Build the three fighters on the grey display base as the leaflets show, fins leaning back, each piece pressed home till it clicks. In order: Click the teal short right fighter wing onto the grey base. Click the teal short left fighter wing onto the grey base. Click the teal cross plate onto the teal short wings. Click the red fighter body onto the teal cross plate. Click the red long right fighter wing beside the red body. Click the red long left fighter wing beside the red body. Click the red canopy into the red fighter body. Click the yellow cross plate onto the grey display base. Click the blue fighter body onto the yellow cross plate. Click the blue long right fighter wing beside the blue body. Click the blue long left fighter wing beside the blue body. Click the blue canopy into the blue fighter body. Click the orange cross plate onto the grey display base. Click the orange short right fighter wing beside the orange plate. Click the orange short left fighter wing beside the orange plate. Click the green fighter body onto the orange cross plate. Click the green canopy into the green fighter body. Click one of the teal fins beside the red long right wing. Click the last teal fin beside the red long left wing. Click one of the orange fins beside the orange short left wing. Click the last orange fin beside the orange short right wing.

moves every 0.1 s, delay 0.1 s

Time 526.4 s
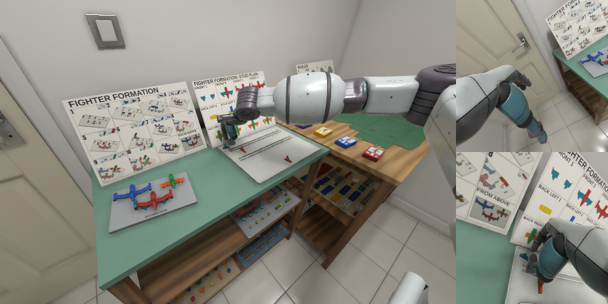C535 R503606415498600506465494593000t524544633i527572636m509554593e620533345 L380554258500600500556501417119t522514652i530370654m506370654e361540133 E466536

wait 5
R497505499
R494510498501500501500
R494514498
R495515499
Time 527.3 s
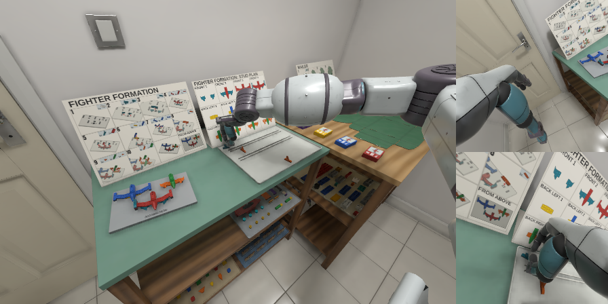C535 R502608414497600507465493593000t524544633i527572636m509554593e619534346 L380554258500600500556501417119t522514652i530370654m506370654e361540133 E466536

R497512500
R499509500501501500500
R500506500
R500504500500500500500
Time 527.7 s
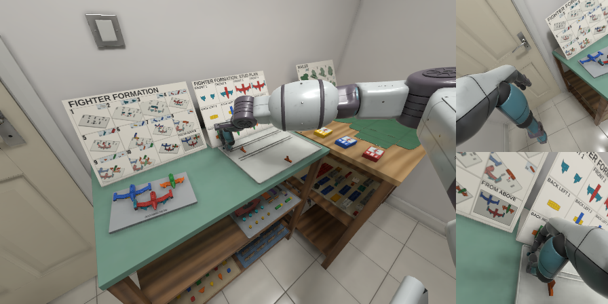C535 R500613414497600507466492594000t524544633i527572636m509554593e618535346 L380554258500600500556500417119t522514652i530370654m506370654e361540133 E466536

hold
hold
Rt500502500i500498500
R500501500t500505500i500495500
hold
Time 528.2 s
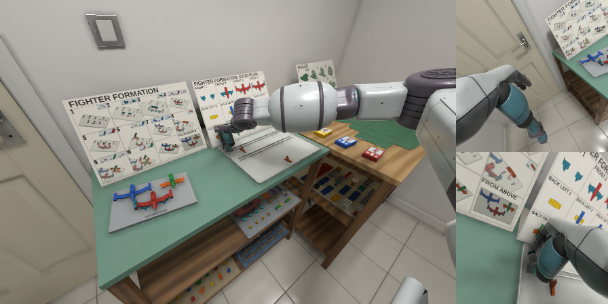C535 R500614414497600508466492594000t524544633i527572636m509554593e617536347 L380554258500600500556501417119t522514652i530370654m506370654e361540133 E466536

Rt500504500i501495500
Rt500500499i500498498
Rt501502498i501496497m500500497
Rt501504497i501495496m500499496
